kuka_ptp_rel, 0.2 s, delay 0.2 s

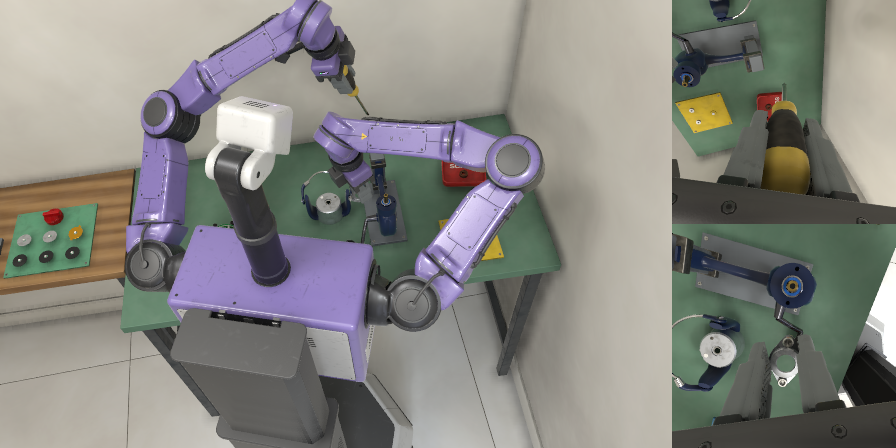R joints 129 36 76 125 80 106 96, 365 -92 205, 13 -13 -98, -73 -69 0, 25. L joints 118 9 105 72 58 122 115, 502 -49 397, 29 -20 -94, 96 1 29, 30. Torso joints 638. Base. Camera -450 -303 1281, 55 19 -82, 19 -98 -9

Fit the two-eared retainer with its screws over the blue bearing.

R: PTP_REL {A1 -2.27, A2 0.37, A3 -1.48, A4 0.93, A5 -1.63, A6 -2.17, A7 2.25}
R: GRIP(17.6)
L: PTP_REL {A1 -0.04, A2 0.19, A3 0.05, A4 0.19, A5 0.02, A6 -0.01, A7 0.02}
L: GRIP(0.2)
